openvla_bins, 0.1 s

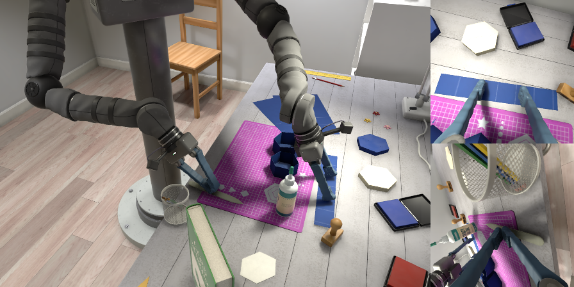R -7 119 900, 63 76 15, -61 36 70, 0. L 315 110 910, 46 79 42, -32 58 -75, 79. Camera 667, -1 -79 -61

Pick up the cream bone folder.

122 126 130 128 128 128 1 128 128 128 128 128 128 163
